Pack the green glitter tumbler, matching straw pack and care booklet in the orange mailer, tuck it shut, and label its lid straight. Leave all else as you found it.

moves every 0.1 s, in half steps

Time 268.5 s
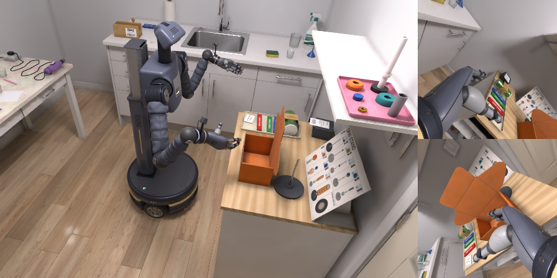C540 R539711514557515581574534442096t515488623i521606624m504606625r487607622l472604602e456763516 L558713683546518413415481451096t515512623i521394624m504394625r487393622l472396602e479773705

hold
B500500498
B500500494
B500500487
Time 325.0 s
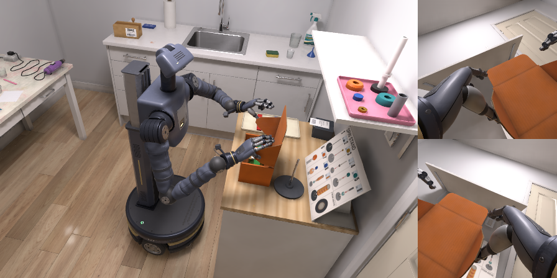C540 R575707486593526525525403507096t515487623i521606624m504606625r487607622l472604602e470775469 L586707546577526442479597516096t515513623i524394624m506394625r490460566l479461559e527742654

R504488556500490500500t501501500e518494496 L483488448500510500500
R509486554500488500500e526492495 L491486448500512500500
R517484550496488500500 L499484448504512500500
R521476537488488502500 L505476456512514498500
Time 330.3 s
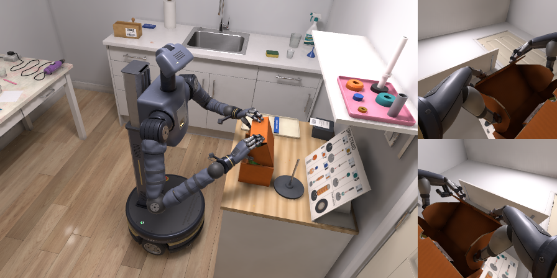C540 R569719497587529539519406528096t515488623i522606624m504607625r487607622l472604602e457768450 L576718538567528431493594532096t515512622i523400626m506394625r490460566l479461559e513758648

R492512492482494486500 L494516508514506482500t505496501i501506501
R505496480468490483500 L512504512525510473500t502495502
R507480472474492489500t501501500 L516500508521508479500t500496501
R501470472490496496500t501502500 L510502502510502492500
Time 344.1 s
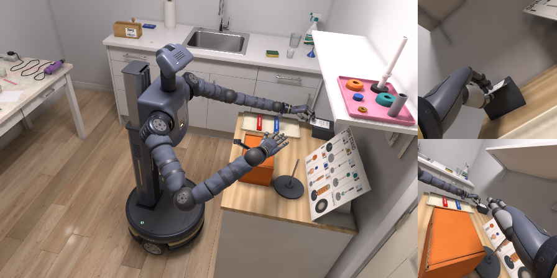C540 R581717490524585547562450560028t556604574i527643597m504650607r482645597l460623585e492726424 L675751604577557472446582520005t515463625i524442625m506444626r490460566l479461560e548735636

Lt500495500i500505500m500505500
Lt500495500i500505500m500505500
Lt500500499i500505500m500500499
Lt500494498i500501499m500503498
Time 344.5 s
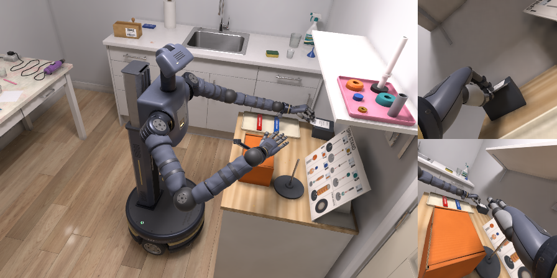C540 R581717490524585547562450560028t556604574i527643597m504650606r482645597l460623585e492726424 L675751604577557472446582520001t515462625i524446626m506446626r490460566l479461560e548735636

Lt501488496i499503498m500506497r500500497l500500498
Lt501483494i498505497m499508496l501500497
Li498506497r500500497
Lt501487495r500500497l501499497
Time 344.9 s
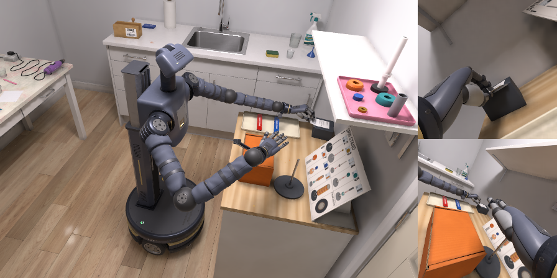C540 R581717490524585547562450560028t556604574i527643597m504650606r482645597l460623585e492726424 L675751604577557472446582519000t515458624i523446625m506446626r490460563l479461557e548735636

Li499507498m500509496r500500497
Lr500500497l500500498
Lr500500497l500500498
R500502500498498500500 L500500500
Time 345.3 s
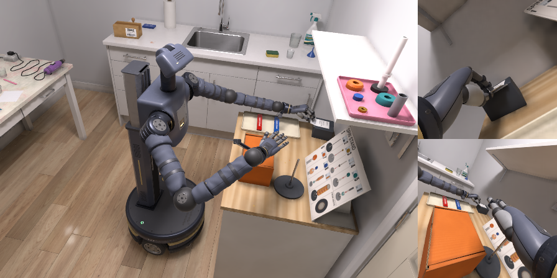C540 R581717490524585547562450560028t556604574i527643597m504650606r482645597l460623585e492726424 L675751604577557472446582519000t515458624i524446625m507446626r490460559l479460554e548735636

R496512490494490500500 L496488500r500499497l500499498
R491520480488482502500 L490470502
R487526474484476502500 L478444507
R485530470482472500500 L468426511r499499499l500499499
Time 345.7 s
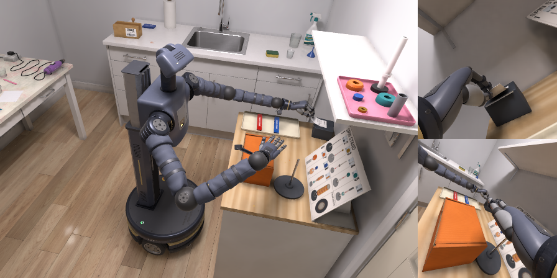C540 R579722485516590541553457573028t556604574i527643597m504650606r482645597l460623585e493725424 L672742605577557472446582519000t515458624i524447625m507447625r490459557l479459552e546733641

R485532470482472500500 L460416513
R485532470484472502500 L450412509
R485532468482472502500 L436420492498500498500r500498499
R485532468482472502500 L425434470498498496500
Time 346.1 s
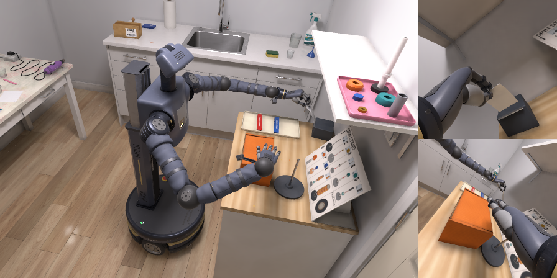C540 R575730478507595531535468588028t556604574i527643597m504650606r482645597l460623585e496724425 L659724605578557473447582518000t515458624i524447625m507447625r490457556l478458551e539724656

R487528472484474502500 L421454450500498496500
R491524478486478500500 L420470436500496496500
R496514488492488500500 L420480430498496494500
L418480428498496494500
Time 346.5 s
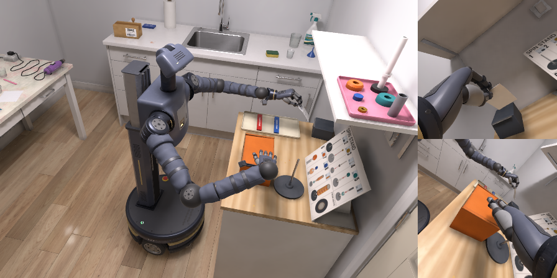C540 R573734473503597525524475594028t556604574i527643597m504650606r482645597l460623585e498723426 L642718591581553475449585516000t515458624i524447625m507447625r490457556l478458551e532730659

L418480428498496494500
L418480428498498494500e496526486
R500500500 L420482428500498494500e503524480
L420482428500496494500e509530470
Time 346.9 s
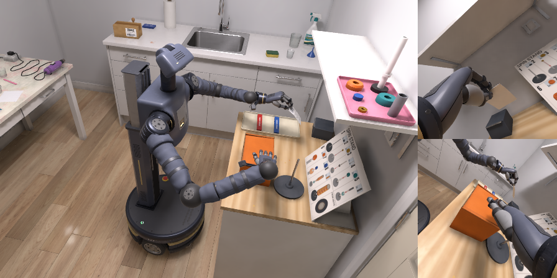C540 R573734474503597525524475594028t556604574i527643597m504650606r482645597l460623585e498723426 L623713575584549477453587514000t515458624i524447625m507447625r490457556l478458551e531737656

L420482428498496496500
L418482430498496496500
L418484430500496494500t502488496i498506497
L418488430500496494500e518542431
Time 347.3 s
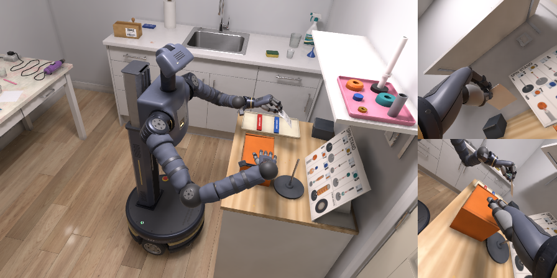C540 R573734474503597525524475594028t556604574i527643597m504650606r482645597l460623585e498723426 L605709560586546479456589511000t515458624i523446625m507447625r490457556l478458551e534746644

L414498434498496494500e512544428
L412508438498496494500e502550424
L412516440498496494500e490554420
L412524440500496494500e478552421
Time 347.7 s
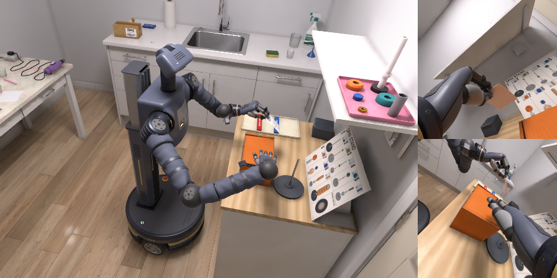C540 R573734474503597525524475594028t556604574i527643597m504650606r482645597l460623585e498723426 L588710548589542481459591509000t515457624i523446625m507447625r490457556l478458551e534757627

L424526432500496494500e476548417
L438526422498498494500e478540413
L458522413498500494500e484528412
L476520411500500494500e490516416
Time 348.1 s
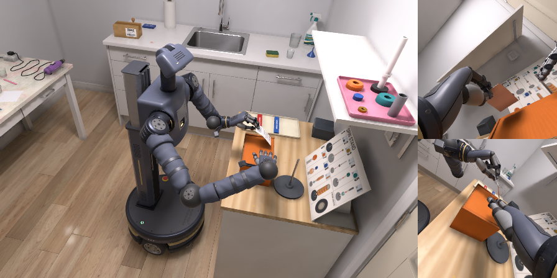C540 R573734474503597525524475594028t556604574i527643597m504650606r482645597l460623585e498723426 L573716528591537482464593507000t515457624i523446625m507447625r490457556l478458551e529766608

L488516422500500494500e494508432
L492510440e497502452
L495504468
hold
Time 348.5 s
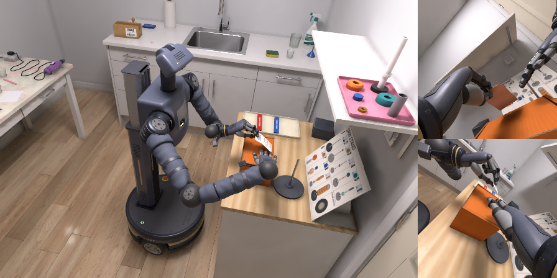C540 R573734473503597525524475594028t556604574i527643597m504650606r482645597l460623585e498723426 L572718518592535483466594507000t515457624i523446625m507447625r490457556l478458551e528767597

L500502500
R500500500 L500500500500500498500
L500500500
hold
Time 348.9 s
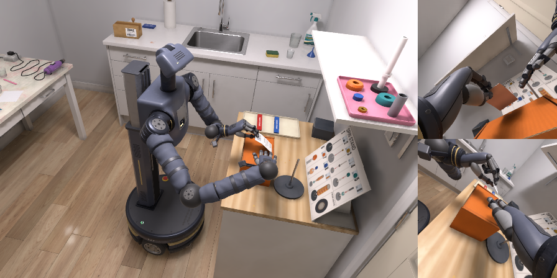C540 R573734473503597525524475594028t556604574i527643597m504650606r482645597l460623585e498723426 L572718518592534483467594507000t515457624i523446625m507447625r490457556l478458551e528767597

R500500502 L500502502
R500496514 L498514502506502500500
R501494530m500499500 L494528502512502498500
R503498538m500503496 L494532502512500498500
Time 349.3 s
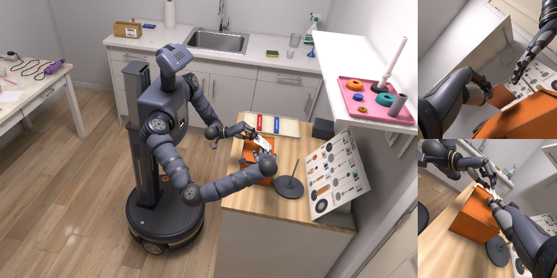C540 R573733478503597525524475594027t556604574i527643597m504648608r482645597l460623585e499723427 L571722518593534484468594512000t515457624i523446625m507447625r490457556l478458551e528767600

R505504540 L494530502
R505508540500498500500 L492526500502502500500
R505512536 L492522500
R507516534e508504508 L494522502
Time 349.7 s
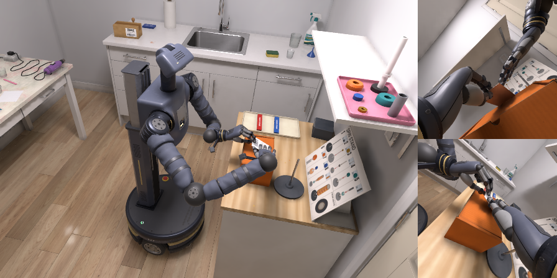C540 R575736486502597524523476594028t556604574i527643597m504650607r482645597l460623585e502725430 L569728518593534484468594514000t515457624i523446625m507447625r490457556l478458551e525768603

R507518532 L494520502
R505520528 L492518500
R503522526 L492518500e498502506
R502528518 L496512502e500500504
